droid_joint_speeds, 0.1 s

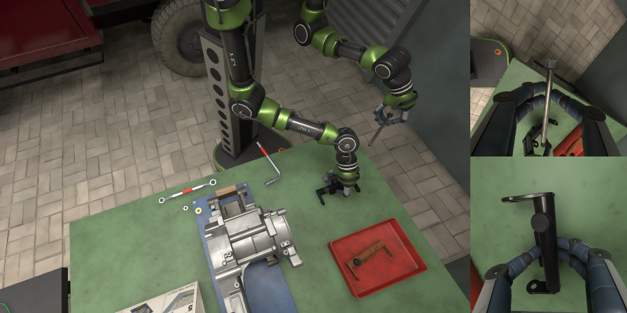R joints -19 0 86 -38 -60 -119, 516 -142 812, 7 -3 -100, -86 51 -7, 21, tips 0 -19 144, 12 19 146, -12 19 146. L joints -16 -5 114 -14 -62 -163, 513 129 951, 14 0 -99, 99 1 14, 4, tips 0 10 143, 12 -11 145, -12 -10 145. Torso joints 724. Base. Camera 438 -588 1682, -32 30 -90, 75 66 -5

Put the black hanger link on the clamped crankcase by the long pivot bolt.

[-0.01, -0.04, 0.48, 0.12, -0.36, -0.28, 0.95, 0.000, 0.000, 0.000, 0.000, 0.000, 0.000, 0.000, 0.000, 0.000, 0.00, 0.00, 0.00, 0.00, 0.00, 0.00, 1.00, 0.000, 0.000, 0.000, 0.000, 0.000, 0.000, 0.000, 0.000, 0.000, 0.000, 0.000, 0.000, 0.00]
